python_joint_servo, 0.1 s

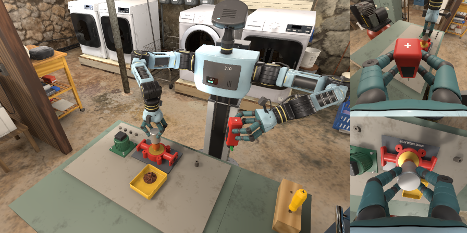R joints 105 36 -102 85 -78 88 130, 532 -171 165, 0 0 -100, -13 99 0, 25, tips 19 -20 130, 19 21 130, -19 23 131, -19 -21 130. L joints 107 76 -98 109 -41 45 -138, 516 172 297, 38 -81 -44, -91 -42 -1, 35, tips 19 24 130, 19 -27 131, -19 -27 131, -19 24 131. Torso joints 726. Base. Camera 1096 223 766, -71 -36 -60, -44 90 -2
right.servo_j([1.835, 0.636, -1.781, 1.486, -1.360, 1.532, 2.261])
right.gripper.move(0.025)
right.move_thumb(0.019, -0.020, 0.130)
right.move_index(0.019, 0.021, 0.130)
right.move_middle(-0.019, 0.023, 0.131)
right.move_ring(-0.019, -0.021, 0.130)
left.servo_j([1.870, 1.320, -1.717, 1.907, -0.724, 0.778, -2.411])
left.gripper.move(0.035)
left.move_thumb(0.019, 0.024, 0.130)
left.move_index(0.019, -0.027, 0.131)
left.move_middle(-0.019, -0.027, 0.131)
left.move_ring(-0.019, 0.024, 0.131)
torso.move(0.726)
base.move(0.000, 0.000, 0.000)

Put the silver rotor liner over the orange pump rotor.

right.servo_j([1.830, 0.636, -1.783, 1.483, -1.362, 1.528, 2.258])
right.gripper.move(0.010)
right.move_thumb(0.018, -0.004, 0.124)
right.move_index(0.019, -0.001, 0.121)
right.move_middle(-0.019, -0.002, 0.121)
right.move_ring(-0.019, 0.002, 0.121)
left.servo_j([1.871, 1.321, -1.716, 1.908, -0.724, 0.779, -2.411])
left.gripper.move(0.020)
left.move_thumb(0.019, -0.007, 0.116)
left.move_index(0.018, 0.020, 0.103)
left.move_middle(-0.020, 0.020, 0.103)
left.move_ring(-0.020, -0.020, 0.104)
